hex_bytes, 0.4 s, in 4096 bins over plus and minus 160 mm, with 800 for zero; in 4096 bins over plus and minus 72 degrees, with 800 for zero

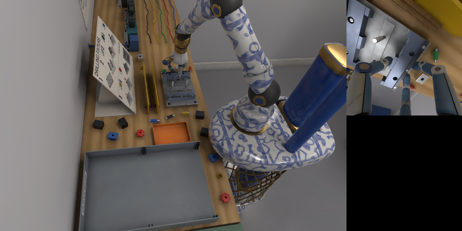R 83 849 929, -3 100 3, -15 -3 99, 40, tips 0 -37 147, 17 16 144, -17 16 144. Base. Camera 910, 6 79 61, 100 -7 0

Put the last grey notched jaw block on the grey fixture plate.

7B17DF89E80A826801D39800800800800800800800800800800800800
